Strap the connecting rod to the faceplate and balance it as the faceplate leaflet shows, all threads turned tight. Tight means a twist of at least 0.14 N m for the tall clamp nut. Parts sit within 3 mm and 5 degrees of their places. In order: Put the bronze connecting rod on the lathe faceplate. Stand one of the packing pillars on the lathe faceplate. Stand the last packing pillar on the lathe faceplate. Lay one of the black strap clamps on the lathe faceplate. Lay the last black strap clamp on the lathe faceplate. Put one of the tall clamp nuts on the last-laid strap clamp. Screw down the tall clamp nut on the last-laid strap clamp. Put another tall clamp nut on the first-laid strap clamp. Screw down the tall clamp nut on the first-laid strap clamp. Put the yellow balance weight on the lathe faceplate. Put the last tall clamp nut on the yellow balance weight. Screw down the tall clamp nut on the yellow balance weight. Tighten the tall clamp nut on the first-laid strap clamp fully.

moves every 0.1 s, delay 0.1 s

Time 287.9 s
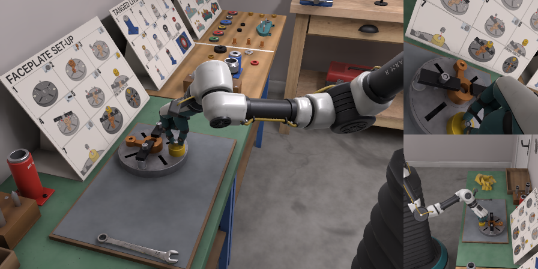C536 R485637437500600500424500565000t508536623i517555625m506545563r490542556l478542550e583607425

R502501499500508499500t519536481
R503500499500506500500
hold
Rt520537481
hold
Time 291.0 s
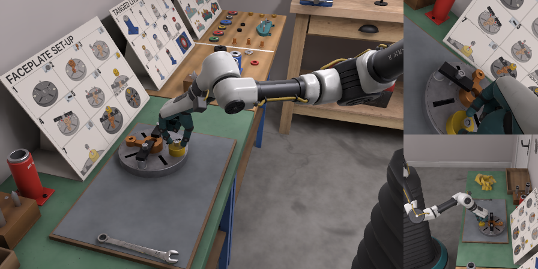C536 R486637437500600500404500527009t515529625i515564625m507543574r490540566l479539560e589598439

R501501499500507500500
Rt500501500i501496500
R501501499500503499500t500499500i501495500
Ri501495500
R502501499500502499500i500494500
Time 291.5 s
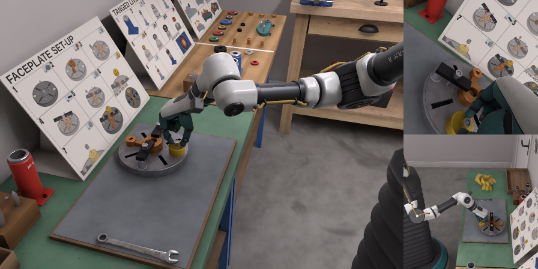C536 R486637437499600500406499533007t515530624i516561626m506543574r490540566l479539560e589600438

R502501499500506499500i501493500
R502501499500512499500t500501500i500497499
R501502499500516499500t501514496i502485493m500500499r500500499l500500499
R501502498500518499500t503527490i505473486m500500497r500500497l501500497
R502501498500518499500t504533485i507465480
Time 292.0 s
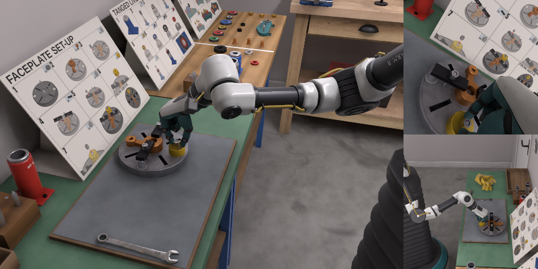C536 R486637437500600500411500545003t515532624i516557626m506543574r490540566l479539560e587602434

R503501498500517499500i507467481m500500497r500500497
R503501498500515499500m500500497r500500497l501500498
R502501498500513499500t507530486m500500497l500500498
R502501499500513499500m500500497r500500497l500500498
R503500499500512499500t509530486m500500497r500500497l500500498
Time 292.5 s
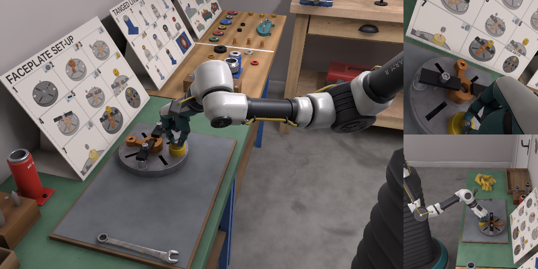C536 R485637436500600500425500566000t511535623i517556625m507543569r490540561l479539556e583607425

R503500499500508499500
Rt511531486i506468482m500500497r500501498l500501498
hold
Rt512531485m500501498l500501498
Rt513531485m500501498r500501499
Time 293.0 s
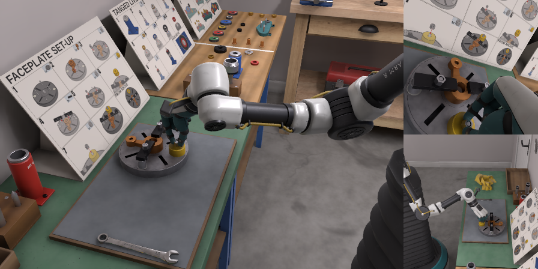C536 R485637436500600500432500573000t510535623i517555625m507543565r490540558l479540553e581609422

R503501499500502500500
R503501499500505500500
R503501499500507499500t513531485m500501499r499501499l500501499
R502500498500508499500
R502500498500507499500
Rt515532484i506469482r500501499
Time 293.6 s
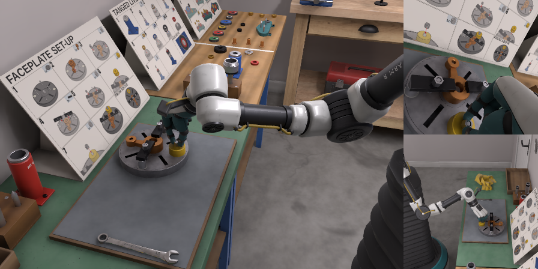C536 R485637436500600500437500578001t510535623i517555625m507545562r490542556l478542551e580609419

R503501499
Rt498521489i506469482
Rt495516492r500501500
R503497499500500500500t495516492
Rt496518491i507469482
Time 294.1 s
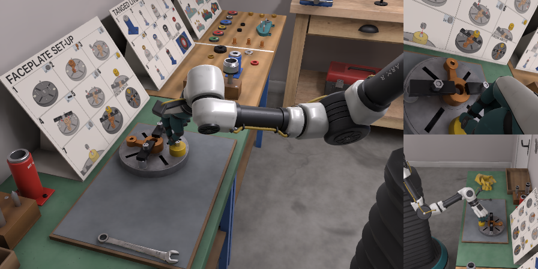C536 R485638436499600499440500580000t524548619i517551624m507545562r490543556l478542550e579609418

hold
Ri507468481
R503499499t495519490
Rt497515491i506472484m500499501r500500501l500500501
Rt494501498i502489494m500500502r500499502
Rt492484503i498510501m500497507r500499505l501498505
Rt491478504i497518502m500499510r500498505l501497508
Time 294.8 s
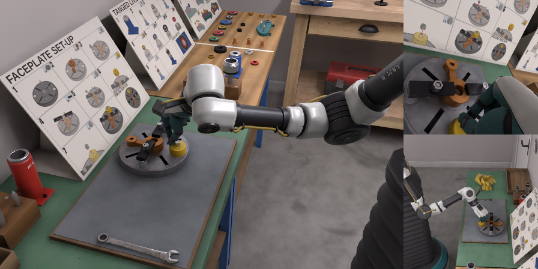C536 R484637436499600499440500580000t525547619i517550624m507545563r490543557l478542551e579609418

Rr500499504
Rt494487502i498513501
Rt498496501m499500502r500500502
Rt499500500i499502500r500500502
Rt500502500i500499500r500500502
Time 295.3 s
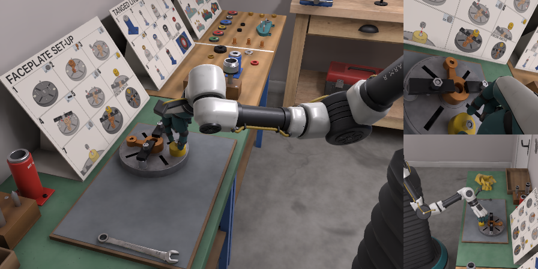C536 R485638436500600499440500580017t515525624i514570626m506544574r490541563l478539559e579609418

Rr500500502
hold
Rr500499501
Rt500500501r500499501
Rt500501501i500499501
Rt500503499i500493499
R501498499t500502500i500499500
R503495499500497500500i499500500
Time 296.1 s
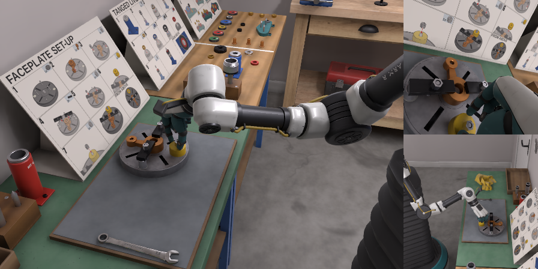C536 R485637436500600499440500580011t515528624i515565626m506543574r490540566l479539559e579609418

R504492499501492499500
R504492500501486499500
R503494499500482499500
R502495499500480500500
R501495499500479500500
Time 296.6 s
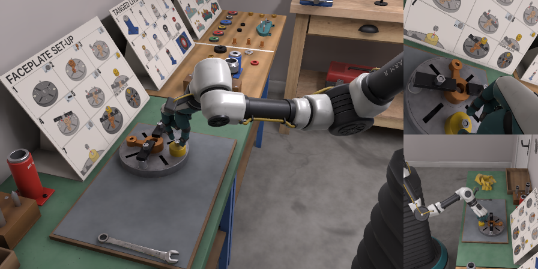C536 R486635436501600500424501565012t515529624i514567627m506543574r490540566l479539559e583606426

R502496499500478500500
R502496500500478500500
R503497500500479500500
R503497500499480500500
R503498499499487500500
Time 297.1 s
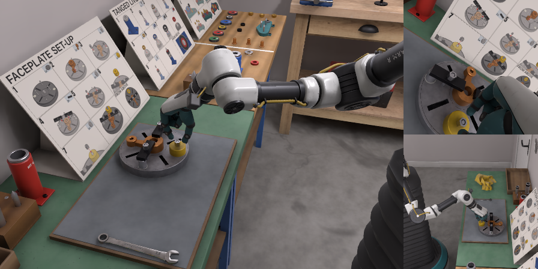C536 R487634437501600501406501535012t515529624i514567627m506543574r490540566l479539559e589598439

hold
hold
R500498499500500500500
hold
hold
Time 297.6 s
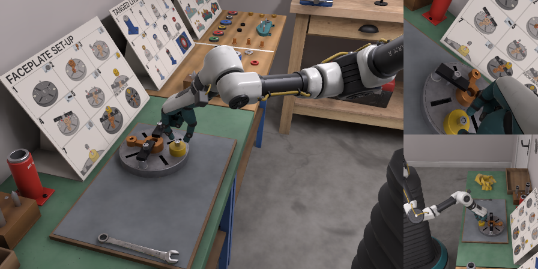C536 R488634437501600500404501530012t515529624i514567627m506543574r490540566l479539559e590595442

R499502499t500501500i500499500
R498506499
R498508499500499501500
R498507499
R499504499
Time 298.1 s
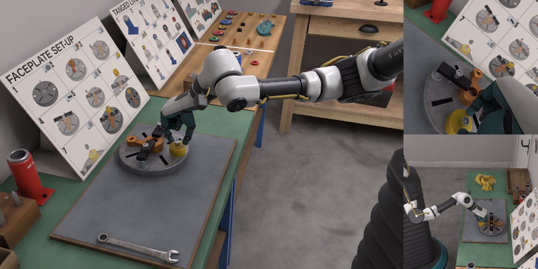C536 R487637437500600500404500529011t516529624i515567627m506543574r490540566l479539559e590597440

hold
Ri500499499
hold
Ri500498499
Rt500504500i500497500
R501499498i500498500
Rt500501500i500497500
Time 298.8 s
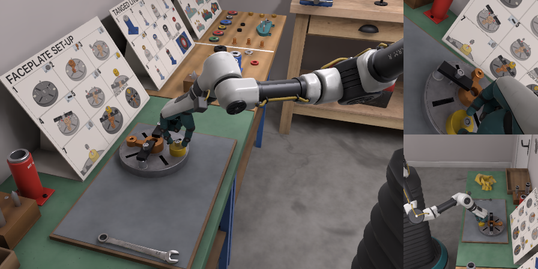C536 R486638437500600500404500529011t516530624i515567626m506544574r490540566l479539559e590598440

Rt501513496i503483495m500500498r500500499l500501499
Rt502526490i505470488m500500497r500500497l501501498
Rt504534484i508462481m500500497l501501497
R501500498500504500500t503528486i502468483m500500497r500500497
R500499501501509500500t505528486i499475486m500500497r500500497l500500498
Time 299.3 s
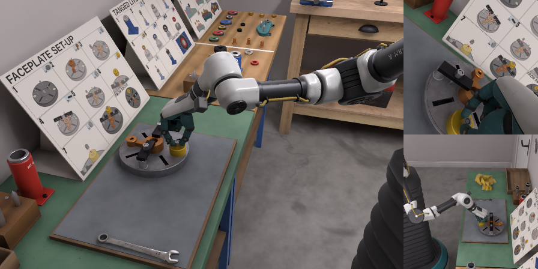C536 R487638436500600500404500529000t514538622i523554623m506544571r490540563l479540557e590598439

R501498504501515500500i503474486m501500497r500500497l500500498
R501498505501518499500m501500497r500500497l500500498
R501498505501519499500m500500497r500500497l500501498
R502498506502518499500t506527486i504477486m500500497l500501498
R503498506502516500500t506528486i504478487m500500497r500501498l500501498
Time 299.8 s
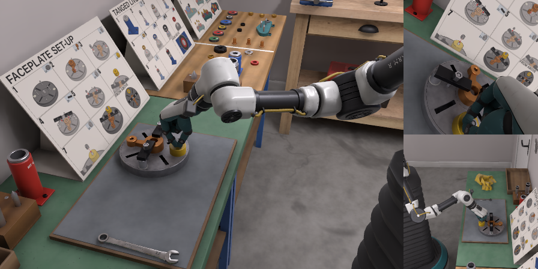C536 R486638434500600499412500548000t513540622i518548621m507544567r490540559l479540554e587604432

R503498506502514500500i504482489l500501498
R503498506501513499500t506528487m500501498r500501499
R502498505501513499500t502494503i498510506m500500510r500499509l501498508
R502498505501513499500
R503499505502513499500i498508505
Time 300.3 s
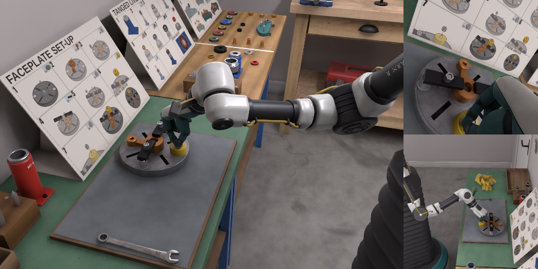C536 R486638435500600499427500569000t513540623i518543622m507543569r491540562l479540556e583608423

R503499504501511500500t504512497i499501500m500500502r499501501l500500501
Rt506525491i502489493m500500497r500500497l500500498
Rt509537482i505478484r500500497
Ri505479485m500500497r500500497l501500497
Rm500500497r500500497
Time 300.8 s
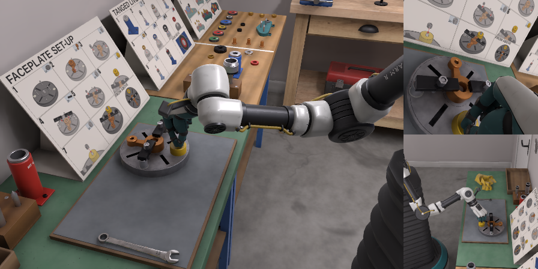C536 R486638435499600499436500577000t510540623i519542621m507544571r490540564l479539558e581609420

Rt510533483m500500497r500500497l501500498
Ri504481487m500500497r500500497l500500498
Ri501494496m500500497r500500497l500500498
Rt510525486m500500497l500500498
R498499498500500500500m500500497r500501498l500501498
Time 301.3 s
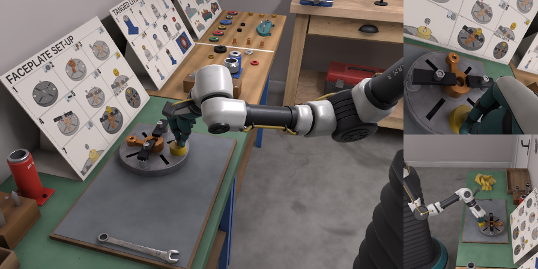C536 R488638436500600499436501577000t509548620i521531614m507544567r490540560l479539554e582609421

Ri502493495m500501497r500501498l500501498
R498499499
Rt510522488i502493495r499501499l500501499
Ri502494495l500501499
R499499499500500500500t509516491i501499499m500501498r500501498l500501498
Rt508508496i500506504m500501497r500501497
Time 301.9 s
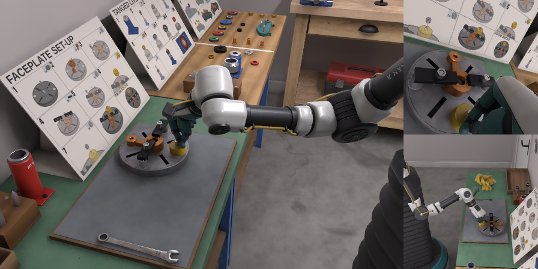C536 R489638435501600499436501577000t508550619i521531615m507545563r490541557l478541551e582610420

Rt507500500i499512506l500501498
Rt506491504i499518508m500501498r500501498l500501498
Rt505490504i499516507m500500502r499502501l500500501
Rm500499504r500501503l501499503
Rm500498506r500500504l501498504
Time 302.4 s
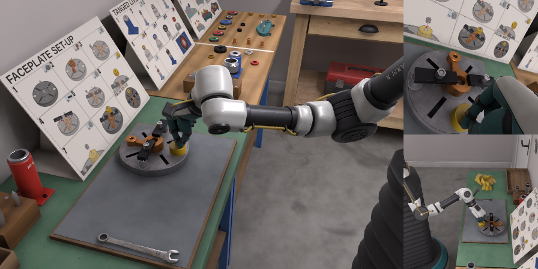C536 R488638435501600499436501577000t509548619i519542620m507546562r490543555l478542550e582610420

Rt505493503r500499504l501499503
R500499499i500510504m500499503l500499502
Rt504492503m500500502r500499502l500500502
Ri500510505
Ri501510505
Rt504492503i501511505m500500501
Rt503488503i500515504m500499502r500500502l501500501
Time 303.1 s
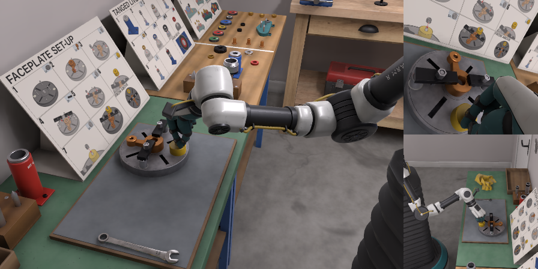C536 R488638435501600499436501577000t509547620i520543622m507544568r490541560l478541555e583610420

Rt503481504i500522505m500499505r500499505l500500502
Rt502479503i499526505m500500506l500500503
Rt503483502i499528505r500499503l500500502
Rt501493500i497528505r500500502l500500502
R498501504t502499501i496529505
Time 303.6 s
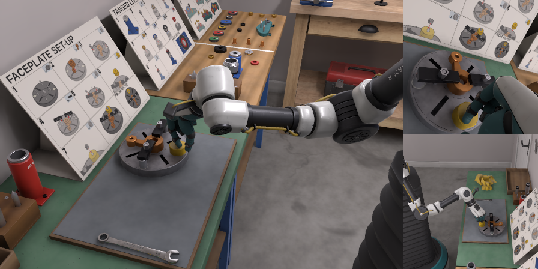C536 R489638434500600499436501577008t511524623i519551621m507544574r490540565l478540558e583610420

Ri494531505l500499501
Ri493533505
Rt501501500i492535504
Rt501501500i490537504l501499501
Rt501501500i490539503
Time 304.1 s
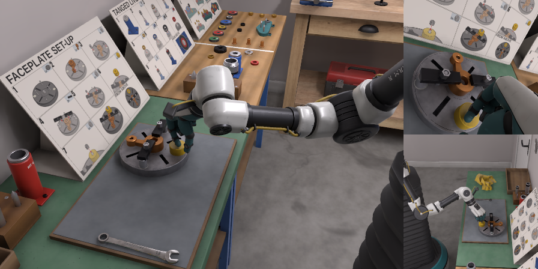C536 R489637433500600498436501576008t513526624i517554622m507544574r490540566l478539559e583610420

Rt501501500i490541502
R499500501500500500500i490542502
Ri490542502
Ri490540501
Ri491537499
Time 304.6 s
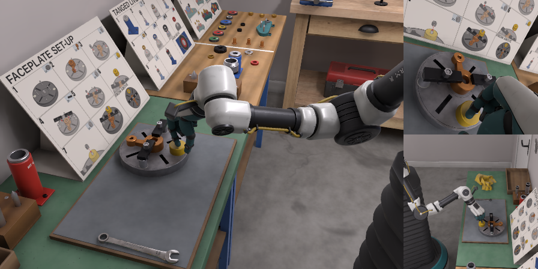C536 R489637431499600498435501576011t514526624i515561625m507544574r490540566l479539560e583610419

Ri491537499
Rt501497500i491540498
hold
Ri492540498
hold
Rt500499500
Ri493539498
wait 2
Ri494538498
hold
Ri494538499
Ri494539499
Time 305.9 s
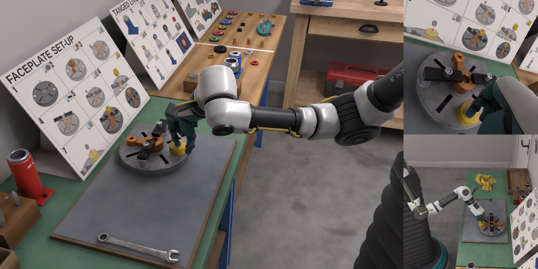C536 R489637431500600498435501576016t515523624i515564625m507544574r490540566l479539560e583610419

Ri495539499
Ri495540499
hold
Ri495540499
Ri495541499
Ri496541499
R498501501500500500500
R498501502
Ri497538498
hold
Ri497534497
Ri497532497
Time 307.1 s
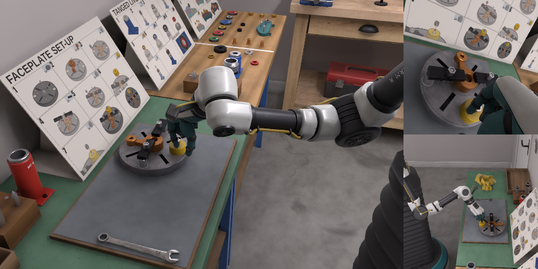C536 R490637430499600497435502576019t515523624i515570626m507544574r490540566l479539560e584611419

Rt500499500i497533497
Rt500493500i498537495
hold
hold
Ri500493501
Ri501476503
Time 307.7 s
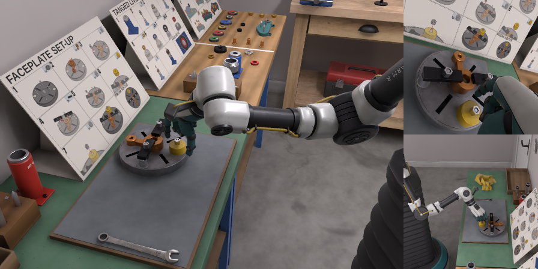C536 R489638433500600497435502576044t515516624i513606622m507544574r490540566l479539560e583610419

Ri501475503
Ri501485501
Ri501493500
Ri501493500
Ri501493500
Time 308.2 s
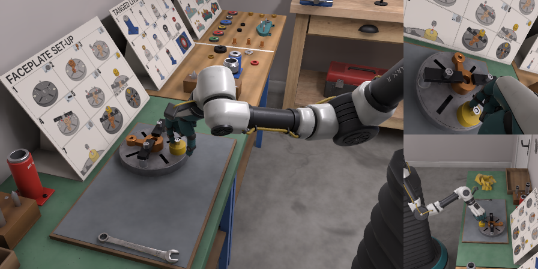C536 R489637432499600498435501576032t515516624i515582625m507544574r490540566l479539560e583610419

hold
Ri500493499
Ri500493499
Ri500492499
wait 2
Rt500509500i500498500
Rt500511500i500499500
Rt500511500i501500500
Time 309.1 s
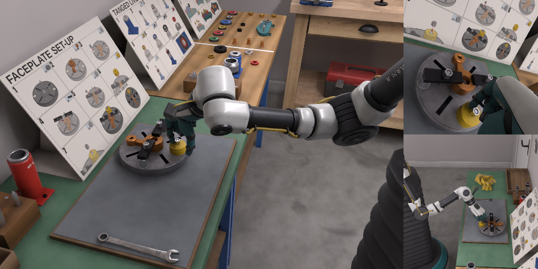C536 R489637432499600498435501576029t515517624i515580625m507544574r490540566l479539560e583610419

Rt501502499i501492499m500500499r500500499l500500499
Rt501510497i502479497m500500497r500500497l500500498
Rt502522492i503467492l501500497
Rt503526490i504463489m500500497r500500497
Rt503523490i504469488m500500497r500500497l501501497
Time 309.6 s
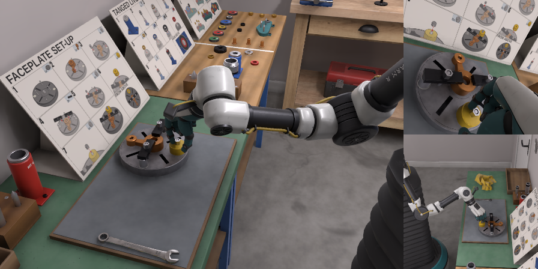C536 R488637432499600498435501576006t516535621i517569624m507544572r490540564l479539558e583610419

Rt502515494i502485494m500500497r500500497
Rt498484506i498513506m499499503r500500502l500500502
Rt499486505i499512505r500500504l500500504
Rt499484504i498512504m500500502r500500502l500500502
Ri499507502m500500502r500500502l500500502
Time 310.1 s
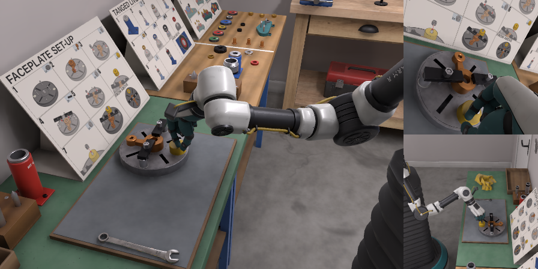C536 R489637432500600498435502576004t515532623i516560624m506543573r491540564l479539558e583610419

Ri498507502
Rt500499501i498508502m500500502
hold
Ri499508501
R500499501t500501500
R498496508502499499500i498508501
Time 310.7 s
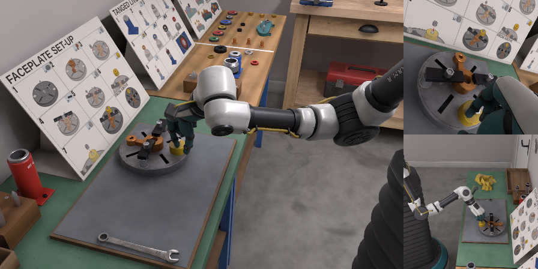C536 R489637431499600498435502576011t515527624i516563625m506543574r491540566l479539559e583610419

R495492516502496499500i498509501
R494490519502490499500
R495491517502484500500i497516503
R497492515502480500500i496522504
R499499509501479500500i499508501
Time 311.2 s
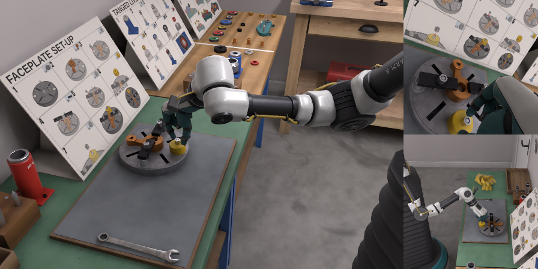C536 R487635437501600500425501566014t515528624i514569626m506543574r491540566l479539559e583606426

R498496505501479500500i501497499
R498497504501478500500i501493499
R497497505500478500500
R497498507500479500500i500497500
R498498506500486501500
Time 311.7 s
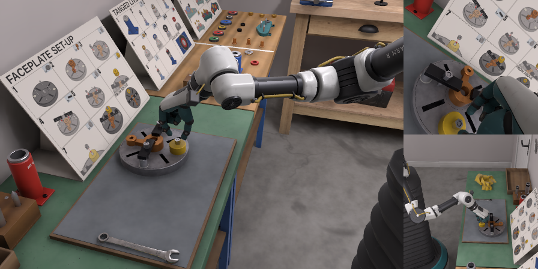C536 R486635441501600501405501532013t515528624i515567625m506543574r491540566l479539559e588595442

R499498503500493501500
hold
R500498499500500500500
hold
R501500498t500502500i500498500
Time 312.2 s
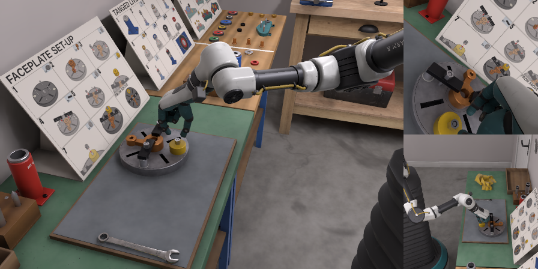C536 R485635442501600501403500526012t515528624i515567626m506543574r491540566l479539559e589593445

R501503495t500507498i501492498m500500498r500500499l500500499
R502506493t500502499i500497499m499500500r499500500l500500501
R502507491499499500500t500499500i500501500m500500501l500500501
R502505492m500500501r500500501l500500501
R501502495t500498501
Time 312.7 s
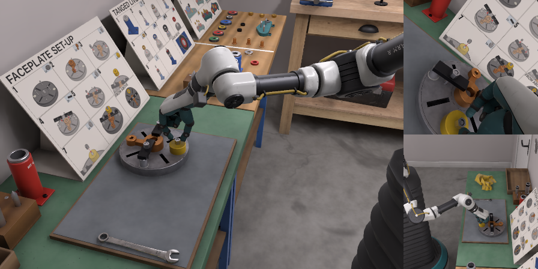C536 R486637440501600501403501526009t515530624i515564625m506543574r490540566l479539560e589595443

hold
hold
R501500496
R502500494500499500500
R502500494
hold
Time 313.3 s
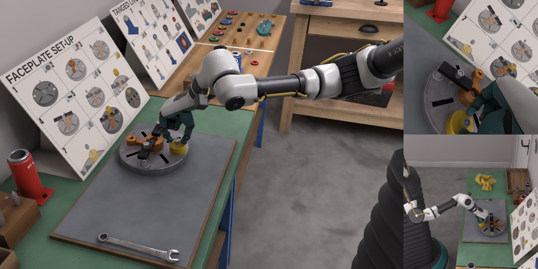C536 R486637438501600500403501524010t514530624i515567626m506543574r490540566l479539560e590596442

hold
R502500497500499500500t502503501i499500500
R503500497
Rt501504500
Rt501505500i500499500
Rt501505500
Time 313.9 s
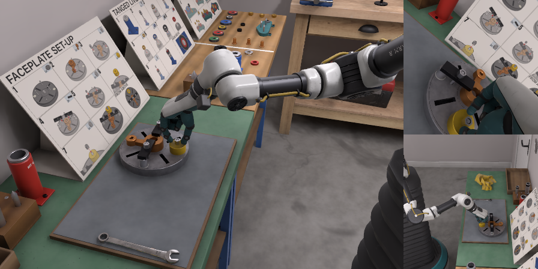C536 R487637438500600501403500523006t514535624i514568626m506543574r490540566l479539560e591596442

hold
R501501499500505500500t501505500
R500501499500511500500t501507498i501490498l500500499
R500501499500517500500t503520492i504477493m500500497r500500498l500500498
R500501499500518500500t505531484i506468486r500500497l501500497
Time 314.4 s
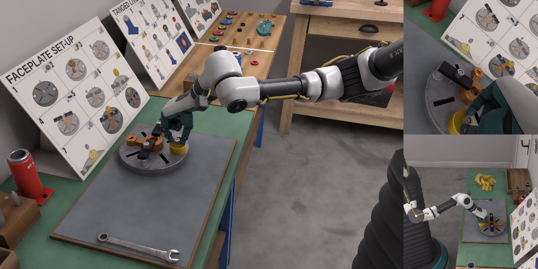C536 R487637438500600500405500531000t514538625i515563625m506543574r490540566l479539560e590597441

R499501498500518500500t505533482i506468484m500500497
R499500498500517500500t506534482m500500497r500500497l501501497
R500500499500516500500m500500497r500500497
R500500499501514500500m500500497r500500497l500500498
R500500499501513500500t510533482m500500497r500500497l500500498
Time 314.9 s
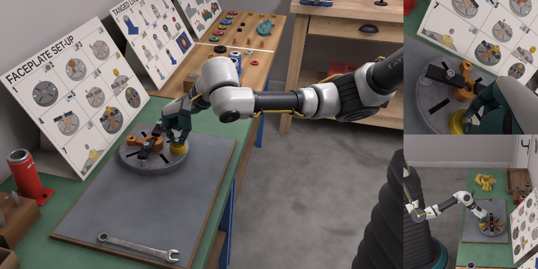C536 R487638437500600500417500556000t511540624i517561625m506544569r490540561l479540555e587604432

R500500499501513499500
R501500500500513499500m500500497r500501497l500501498
R501500500500512500500
R501500500500508500500t513533482m500500497l500501498
Rm500501498r499501499
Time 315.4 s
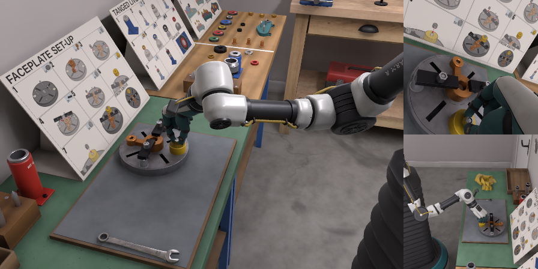C536 R487638437500600500430500571000t509541623i517560624m507544565r491541558l479541553e584607425

hold
hold
R501500500500503499500t515533482m500501499r500501499l500501499
R501500500500506499500
R501500500501508500500
R501500500501508500500t516534481r500501499
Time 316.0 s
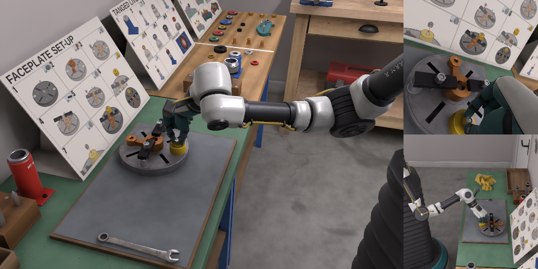C536 R487638437500600500433500574000t509541623i518560624m506545563r490542556l478542551e582608423

R502500500500506500500
Rt518534481i504471485
hold
hold
R501500500501504499500
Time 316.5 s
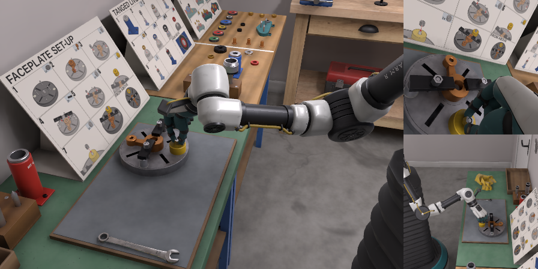C536 R487638437499600500438500579000t509541623i518560624m506545562r490543555l478542551e581609421

R501500500501508499500t519534481
R501500499500510499500
R502500499500510500500t520534481i504471486
R502500500500507500500
Rt521535480
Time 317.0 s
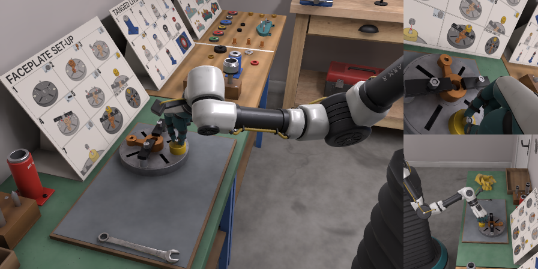C536 R486638437500600500448500585000t509540623i518560624m506545562r490543555l478542551e578610417

hold
hold
R501498499500500500500
hold
hold
hold
